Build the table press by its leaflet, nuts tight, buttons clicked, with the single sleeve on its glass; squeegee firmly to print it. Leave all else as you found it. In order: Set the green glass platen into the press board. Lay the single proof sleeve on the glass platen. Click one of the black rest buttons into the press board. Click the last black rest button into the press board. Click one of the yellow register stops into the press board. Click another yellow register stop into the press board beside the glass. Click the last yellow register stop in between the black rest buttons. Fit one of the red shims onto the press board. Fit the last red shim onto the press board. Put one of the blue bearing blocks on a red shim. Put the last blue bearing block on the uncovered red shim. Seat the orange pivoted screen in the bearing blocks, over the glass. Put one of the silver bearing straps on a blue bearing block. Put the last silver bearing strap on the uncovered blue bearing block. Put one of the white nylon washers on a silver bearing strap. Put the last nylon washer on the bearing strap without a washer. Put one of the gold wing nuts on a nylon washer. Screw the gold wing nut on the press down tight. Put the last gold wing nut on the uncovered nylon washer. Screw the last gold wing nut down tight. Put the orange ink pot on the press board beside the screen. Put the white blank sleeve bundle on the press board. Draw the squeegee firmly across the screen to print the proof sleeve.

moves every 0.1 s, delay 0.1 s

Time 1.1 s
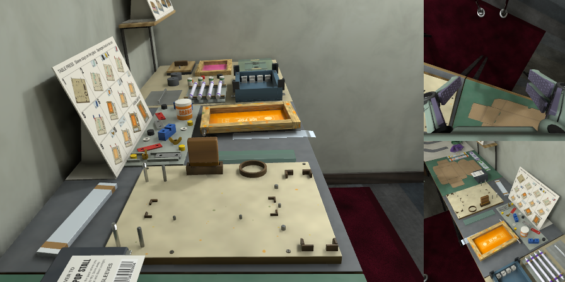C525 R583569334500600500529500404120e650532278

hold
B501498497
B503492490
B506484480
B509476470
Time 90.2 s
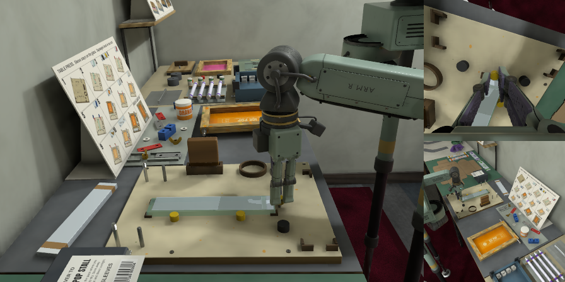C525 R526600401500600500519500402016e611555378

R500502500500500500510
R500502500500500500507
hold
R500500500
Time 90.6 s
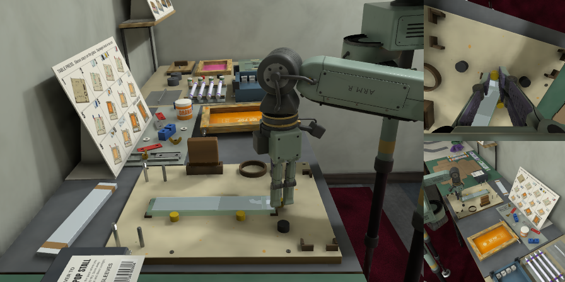C525 R525601401500600500518500402020e611556378

R500499500
R500497500
R500496500500500500477
R500497500
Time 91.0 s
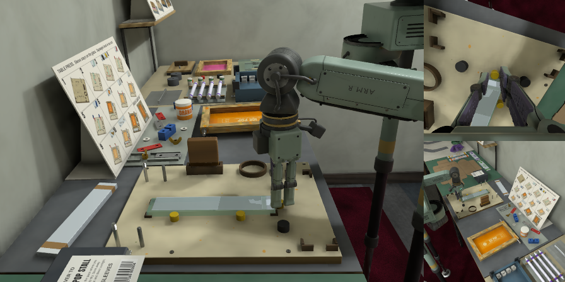C525 R526600401500600500519500402023e611556378

R500498500
hold
R500500500
R500504500
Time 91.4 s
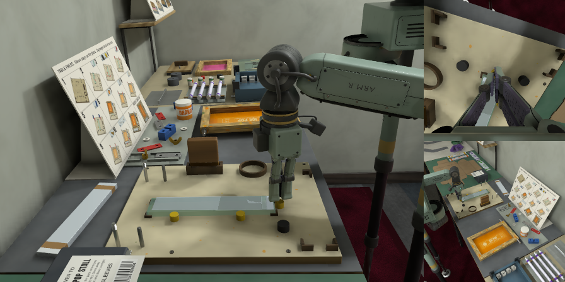C525 R526599401500600500519500402000e611555378

R500507500
R500507500
R500507500
R500509500
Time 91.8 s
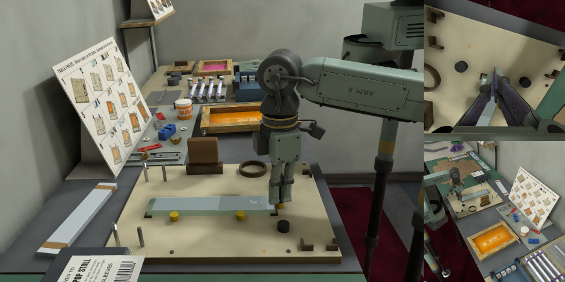C525 R525601401500600500518500402000e611556378

R500512500
R500512500
hold
hold
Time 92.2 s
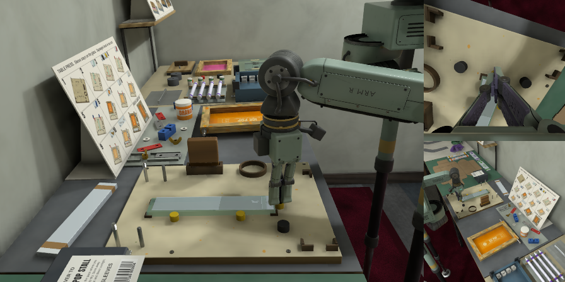C525 R526601401499600499519499402000e612557378

R500501500
R498490502
R490479512500499500500e485482500
R481473523500498500500
R473471531500497500500
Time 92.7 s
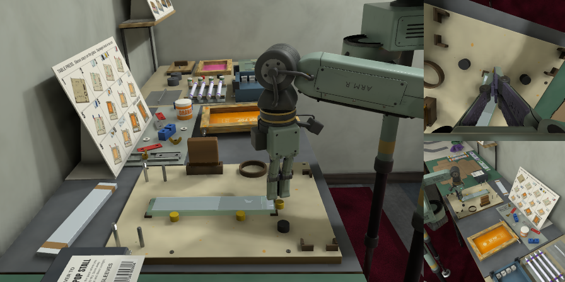C525 R525599402500600500519500402000e609553378

R470470534500497500536
R470469536500497500500
R471469535501497500500
R472473532501497500500
